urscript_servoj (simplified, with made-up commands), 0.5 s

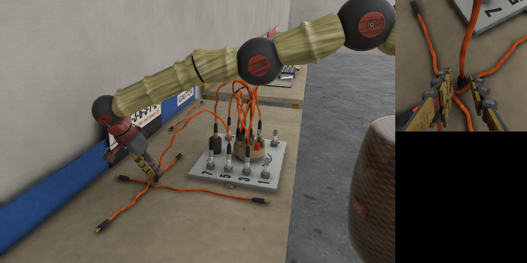R joints 13 77 25 14 -26 84 132, 729 -278 60, -38 -35 -85, -68 73 0, 27. Torso joints 402. Base. Camera 618 663 572, -3 -93 -37, -100 2 1
servoj([0.2204, 1.3449, 0.4388, 0.2381, -0.4462, 1.4608, 2.3004])
rq_move(202)
set_torso([0.402])
set_base([0.000, 0.000, 0.0000])

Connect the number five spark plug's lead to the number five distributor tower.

servoj([0.2421, 1.4087, 0.3259, 0.3022, -0.4085, 1.4633, 2.3625])
set_torso([0.401])
set_base([0.000, 0.000, -0.0001])
